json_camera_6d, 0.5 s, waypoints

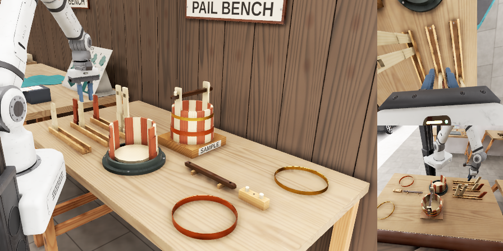R -419 -112 1357, -1 94 35, -80 20 -57, 28. Base. Camera 547, 1 -94 -35
{"arm": {"position": [-0.419, -0.112, 1.357], "rotation": [0.602, 0.281, -0.748, -0.799, 0.202, -0.567], "gripper": 0.028}, "base": [0.000, 0.000, 0.000]}

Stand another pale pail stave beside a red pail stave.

{"arm": {"position": [-0.473, -0.124, 1.445], "rotation": [0.684, 0.261, -0.681, -0.730, 0.235, -0.642], "gripper": 0.028}, "base": [0.000, 0.000, 0.000]}
